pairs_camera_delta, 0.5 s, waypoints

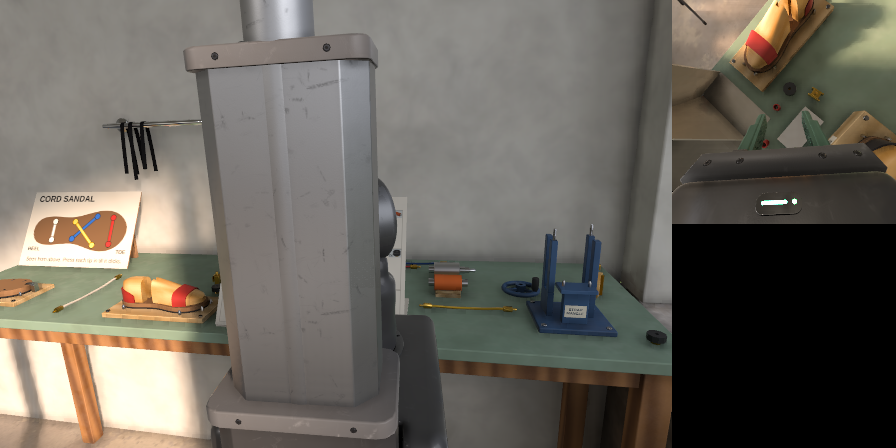R -258 47 1181, -30 95 -10, -55 -9 83, 50. Base. Camera 458, -5 -97 -25

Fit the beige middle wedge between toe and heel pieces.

position x=+202 y=-7 z=-23 rotation rx=-2.6 ry=-26.5 rz=-5.6 | base forward=+0 left=+0 turn_left=+0.0
